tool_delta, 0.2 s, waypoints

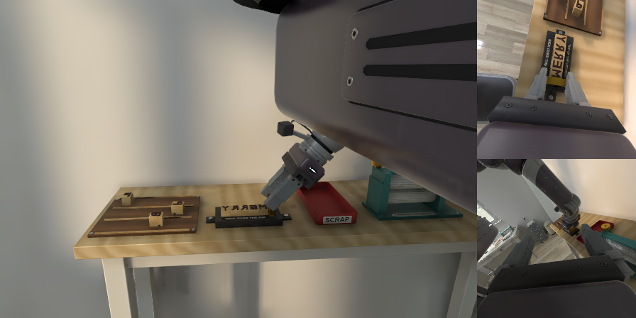R 390 74 472, -95 7 31, 32 33 89, 94. L 66 268 592, -65 76 1, -7 -8 99, 37. Base. Camera 1119, 0 29 96, 100 1 0

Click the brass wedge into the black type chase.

R500500500500500500500 L498499503501500501463 B500500500
